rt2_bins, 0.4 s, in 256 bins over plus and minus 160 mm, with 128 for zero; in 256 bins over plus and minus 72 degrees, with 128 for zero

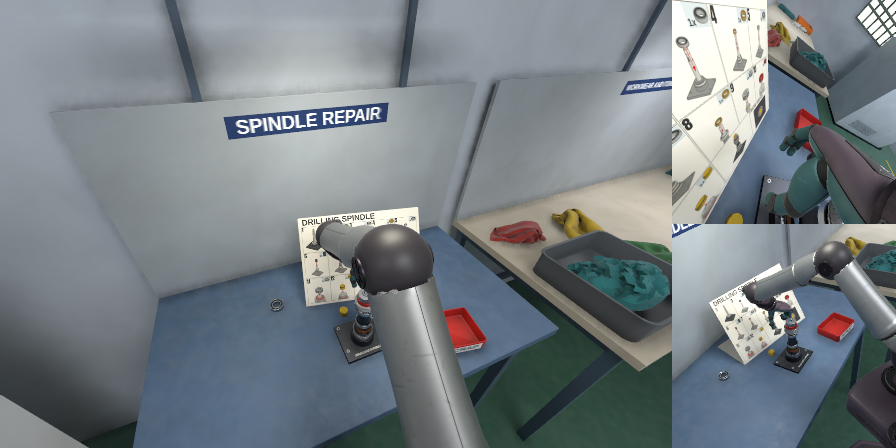R 600 113 135, 0 1 -100, 18 -98 -1, 62, tips 15 8 124, 24 85 125, 7 86 125, -10 40 66, -21 39 59. Base. Camera 30 162 765, 81 7 -58, 8 -100 0

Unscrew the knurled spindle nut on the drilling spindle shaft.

0 122 105 173 128 129 100 90 128 128 128 128 128 128 128 128 128 128 128 128 128 128 128 128 128 128
